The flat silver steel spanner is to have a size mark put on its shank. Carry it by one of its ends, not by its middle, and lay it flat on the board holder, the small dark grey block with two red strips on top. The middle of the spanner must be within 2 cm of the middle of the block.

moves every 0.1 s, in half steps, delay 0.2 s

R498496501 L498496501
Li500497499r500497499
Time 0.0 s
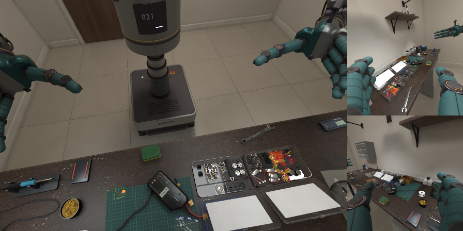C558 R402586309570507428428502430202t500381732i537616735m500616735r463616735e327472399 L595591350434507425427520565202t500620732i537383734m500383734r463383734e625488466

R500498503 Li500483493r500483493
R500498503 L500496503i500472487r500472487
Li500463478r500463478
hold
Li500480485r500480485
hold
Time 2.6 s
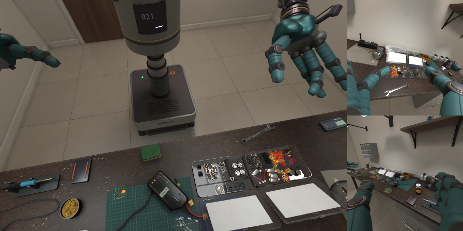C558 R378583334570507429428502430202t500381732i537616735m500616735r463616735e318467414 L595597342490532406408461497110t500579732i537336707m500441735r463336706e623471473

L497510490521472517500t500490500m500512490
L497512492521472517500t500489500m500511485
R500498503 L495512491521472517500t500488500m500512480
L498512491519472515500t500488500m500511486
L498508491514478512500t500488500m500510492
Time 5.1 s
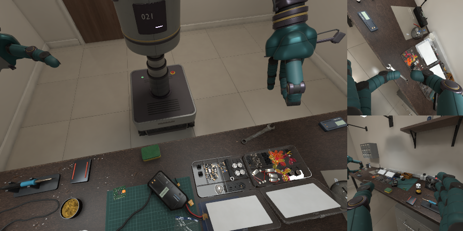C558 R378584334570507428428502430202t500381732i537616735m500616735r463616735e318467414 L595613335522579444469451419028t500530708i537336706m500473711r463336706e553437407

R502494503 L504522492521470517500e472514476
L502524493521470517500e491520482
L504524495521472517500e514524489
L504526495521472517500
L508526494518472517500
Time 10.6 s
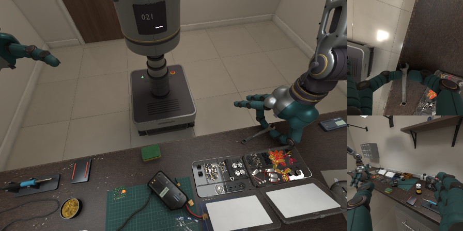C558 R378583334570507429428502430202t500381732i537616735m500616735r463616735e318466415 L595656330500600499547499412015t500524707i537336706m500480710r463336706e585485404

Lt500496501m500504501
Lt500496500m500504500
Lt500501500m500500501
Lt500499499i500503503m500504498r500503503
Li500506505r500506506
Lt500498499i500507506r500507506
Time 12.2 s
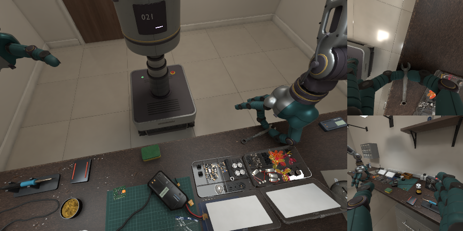C558 R378583334570507429428502430202t500381732i537616735m500616735r463616735e318466415 L595655330500600500547500412007t500521707i537350718m500485710r463349717e585484405

L500470503r500496496
L498466501m500504498r500497497
L501460502r500502501
L501460502
L501464502
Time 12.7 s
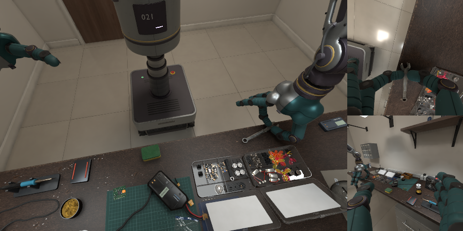C558 R378583334570507429428502430202t500381732i537616735m500616735r463616735e318466415 L595648331500600499547499412007t500520708i537350718m500485710r463347716e585478406

L501472502
L501480502
L501486502
hold
hold
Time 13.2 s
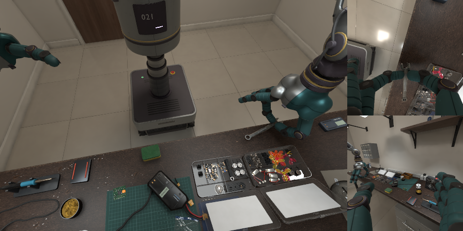C558 R378583334570507429428502430202t500381732i537616735m500616735r463616735e318466415 L595642331500600499547499412007t500520708i537350718m500485710r463350717e585474408

hold
L487492500500498500500
L471486495500496500500
L449482489500494500500e466482479
L433482489500494500500
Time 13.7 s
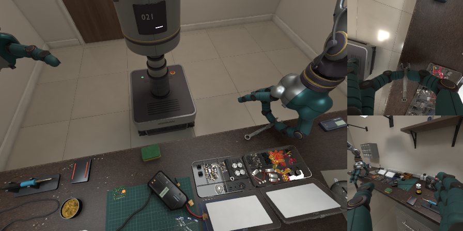C558 R378583334570507429428502430202t500381732i537616735m500616735r463616735e318466415 L593641330500600499548500412007t500520708i537350718m500485710r463350717e584473407

L414482483499492498500
L402482482500492500500
L397484481500494500500
L396486480500496500500
L394488481502496499500e431490463
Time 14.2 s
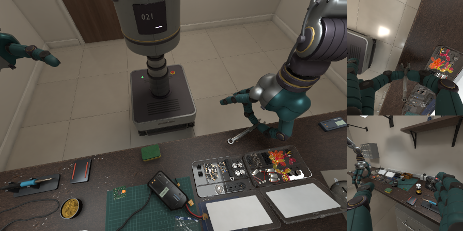C558 R378583334570507429428502430202t500381732i537616735m500616735r463616735e318466415 L570638325500600498554499416007t500520708i537350718m500485710r463350717e572466401

L396488480500496500500e428492462
L396490480500496500500e444502470
L394492481500496500500e455510474
R504496502 L396492480500496500500
L394490478498496501500
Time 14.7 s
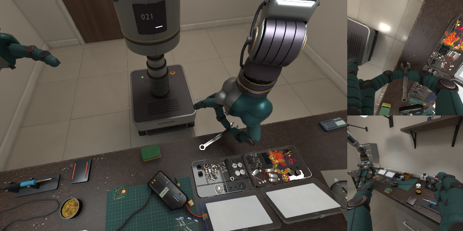C558 R378583334570507429428502430202t500381732i537616735m500616735r463616735e318466415 L542636320501600499558498419007t500520708i537350718m500485710r463350717e555463393

L396492480498496501500
L395494483498496501500
L396492480498496501500
L396494480498496501500
L397494478498496501500e420516476
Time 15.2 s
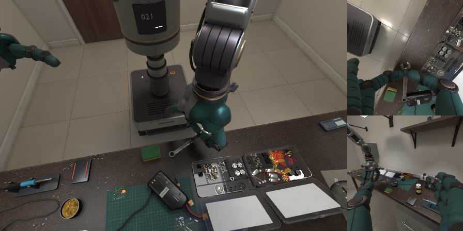C558 R378583334570507428428502430202t500381732i537616735m500616735r463616735e318466415 L515635314501600498562498421007t500520708i537350718m500485710r463350717e539464387

L396496480498496501500e416518477
L394494478497496500500e426524479
L394494481e445532482
L397496481497496500500e448538482
L396498480497496500500
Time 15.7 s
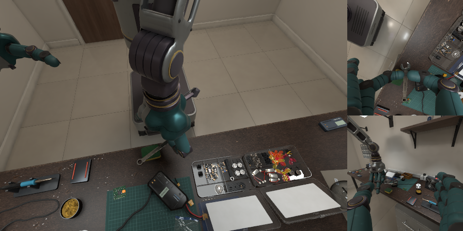C558 R378583334570507428428502430202t500381732i537616735m500616735r463616735e318466415 L487634308502600498565498424007t500520708i537350718m500485710r463350717e521468382

L396498480496496501500
R500496503 L396498480496496501500
L396498480497494502500
L394498481498496501500
L396500480497496500500e428560492
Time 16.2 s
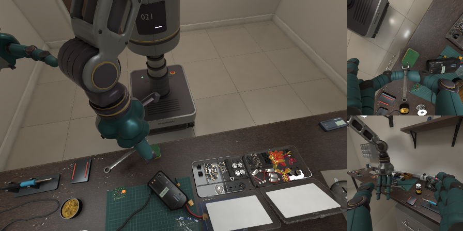C558 R378583334570507428428502430202t500381732i537616735m500616735r463616735e318466415 L459635303502600498568497427007t500520708i537350718m500485710r463350717e503477379

L396502480496494501500e427564494
L396504480496494501500e422566500
L398502480496494501500
R502496503 L408504483496494501500
L422506484494494499500
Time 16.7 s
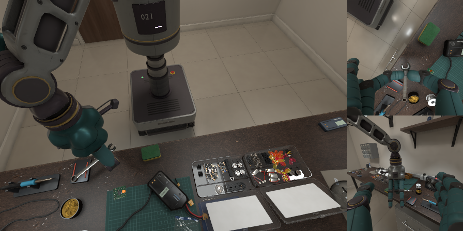C558 R378583334569507428428502431202t500381732i537616735m500616735r463616735e318466415 L432636297503600499572497431007t500520708i537350718m500485710r463350717e484492379

L440506488493494501500
Re500506497 L454506493494496502500e459560512
L474504495496498501500e472550506
L485502497
L493498498
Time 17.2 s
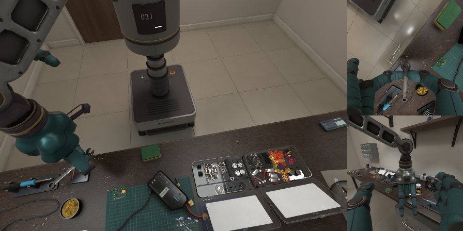C558 R378583334570507428428502430202t500381732i537616735m500616735r463616735e318466415 L416639294504600498576495435007t500520708i537350718m500485710r463350717e470507382

hold
hold
hold
hold
hold
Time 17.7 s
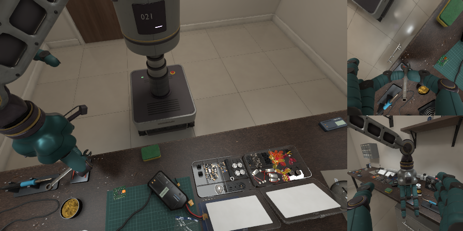C558 R378583334570507429428502430202t500381732i537616735m500616735r463616735e318466415 L415639293504600496576495435007t500520708i537350718m500485710r463350717e470507383

L502494506
hold
hold
hold
L511500507497500502500
L517510512495500504500
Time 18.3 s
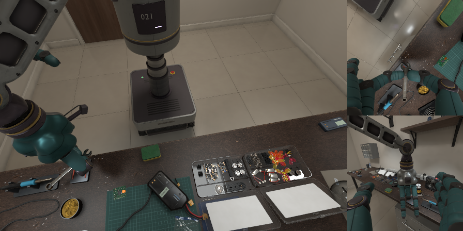C558 R378583334570507429428502430202t500381732i537616735m500616735r463616735e318466415 L415639294504600496575495435007t500520708i537350718m500485710r463350717e470507383

L520526512495502506500
L513540510495504506500
L508540507
L504532505
L501520502
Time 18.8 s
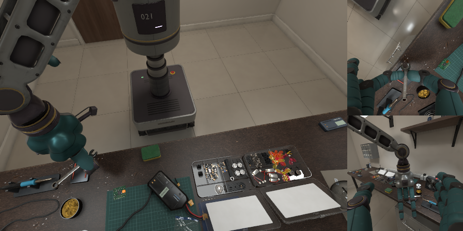C558 R378583334570507429428502430202t500381732i537616735m500616735r463616735e318466415 L418646295501600493575495434007t500520708i537350718m500485710r463350717e476505381

L502516503
L502508503
L502502503
hold
hold
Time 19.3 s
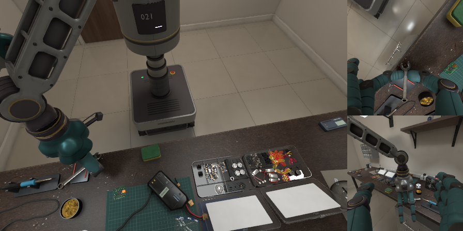C558 R378583334570507429428502430202t500381732i537616735m500616735r463616735e318466415 L418652295500600493575495434007t500520708i537350718m500485710r463350717e475509381

L501496502
hold
hold
Lt500498499
Lt500499500m500501500
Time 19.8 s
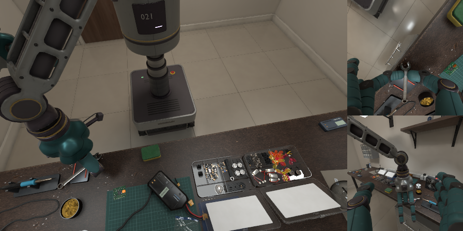C558 R378583334570507429428502430202t500381732i537616735m500616735r463616735e318466415 L418652295500600492575495434007t500520708i537350718m500486710r463350717e475509381

Lt500501500m500499500
Lt500502500m500498500
Lt500503500m500497500
Lt500503500m500497500
Lt500506500i500497498m500493500r500498498
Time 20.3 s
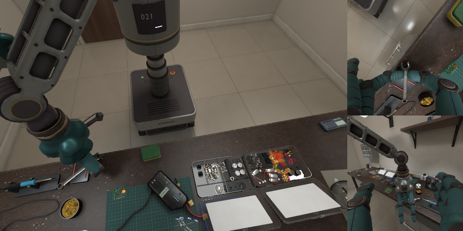C558 R378583334570507429428502430202t500381732i537616735m500616735r463616735e318466415 L418652295500600492575495434009t500522708i537350718m500484710r463350717e475509381

Lt500507500i500492494m500491500r500492494
Li500490492r500489492
Lt500503500i500491492m500495501r500490493
Li500493494r500495495
Lr500498498
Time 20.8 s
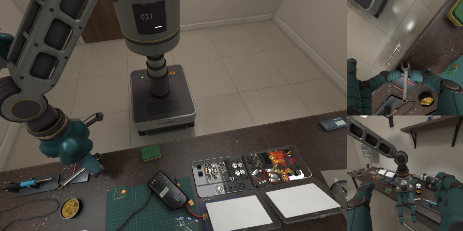C558 R378583334570507429428502430202t500381732i537616735m500616735r463616735e318466415 L418652295500600492575495434026t500529708i537342712m500475710r463340710e475509381

L502494503i500497498r500496496
L502486503r500496496
L502476503r500494494
L502458503r500494494
L502444506i500498498r500494494
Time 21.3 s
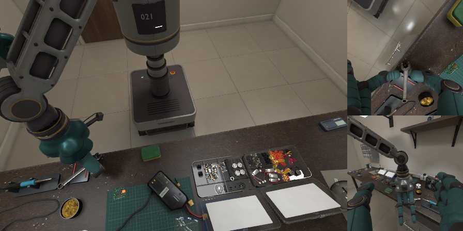C558 R378583334570507429428502430202t500381732i537616735m500616735r463616735e318466415 L418651295500600492575495434028t500530708i537337708m500473711r463341711e476507381

L505426509495500504500r500494494
L505414514489500506500r500494494
L511414517483500508500i500497497r500494494e529380511
L510420523477500510500e519380518
L511428527476500511500e510380530
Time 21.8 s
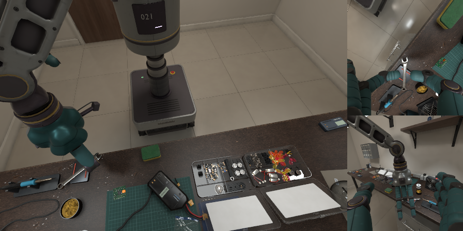C558 R378583334570507429428502430202t500381732i537616735m500616735r463616735e318466415 L419635296497599485575492434028t500530708i537338709m500473711r463342712e483482381

L512430529474500512500r500493494
L512444526477502510500
L511462524482502506500e459438539
L507478522486500505500r500498498e439460539
L508480519488500504500
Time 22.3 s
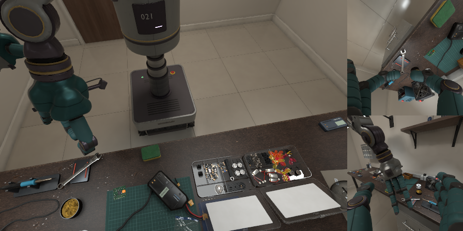C558 R378583334570507429429502430202t500381732i537616735m500616735r463616735e318466415 L421618302486592462576486437028t500530708i537339709m500473711r463337708e478452393

L507486525490500503500
L508490527490500500500
L510488520488498501500i500496496
L508482514488498501500
L508484514487500500500
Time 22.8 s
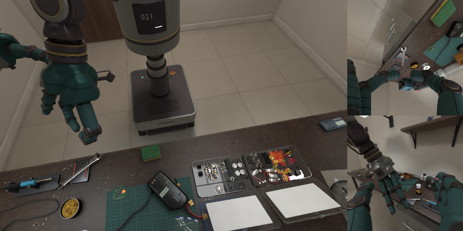C558 R378583334570507429428502430202t500381732i537616735m500616735r463616735e318466415 L423615306480586454577484438028t500530708i537339709m500473711r463336707e448446411

L510486513486500501500
L510488520482498503500e393552571
L510488525478498504500
L511492524480498503500
L511496517484500502500
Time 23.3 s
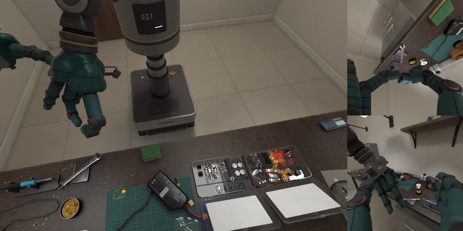C558 R378583334570507429428502430202t500381732i537616735m500616735r463616735e318466415 L425611310476579444578482441028t500530708i537339710m500473711r463336707e425454427

hold
L505504506
hold
L501498504
hold
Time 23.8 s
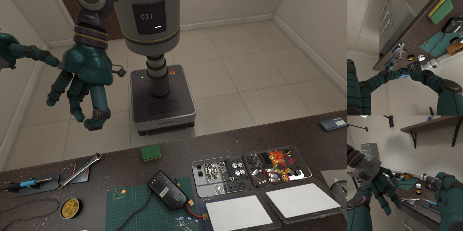C558 R378583334570507429428502430202t500381732i537616735m500616735r463616735e318466415 L426610312475574437579478442028t500530708i537339710m500473711r463336707e418460433

hold
hold
L501498502
hold
hold
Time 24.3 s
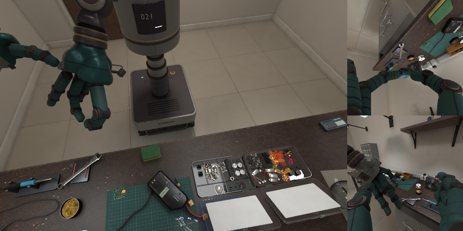C558 R378583334570507429428502430202t500381732i537616735m500616735r463616735e318466415 L426610312475574437579478442028t500530708i537339710m500473711r463336707e418460433

hold
hold
hold
hold
hold
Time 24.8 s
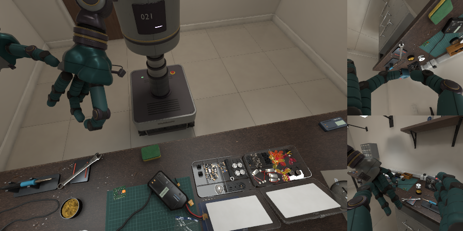C558 R378583334570507429428502430202t500381732i537616735m500616735r463616735e318466415 L426610312475574437579478442028t500530708i537339710m500473711r463336707e418460433

done
